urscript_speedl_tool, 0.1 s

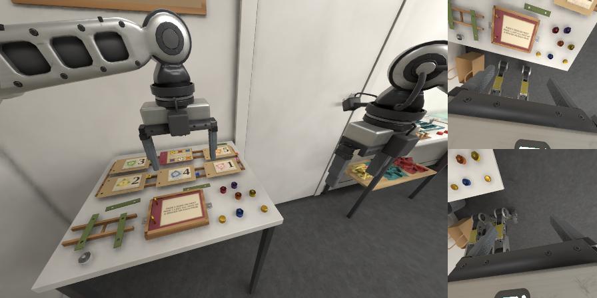R 285 222 248, 0 100 0, 96 0 28, 110. L -84 190 264, 0 100 0, 96 0 28, 110. Base. Head -16 32. Camera 1238, 0 53 85, 100 0 0

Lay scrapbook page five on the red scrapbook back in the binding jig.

speedl(in_tool([0.000, 0.000, 0.000, 0.00, 0.00, 0.00]), a=5) # right
rq_move(0) # right
speedl(in_tool([0.000, 0.000, 0.000, 0.00, 0.00, 0.00]), a=5) # left
rq_move(0) # left
set_base([0.137, 0.001, 0.15])
set_head([0.00, 0.00])
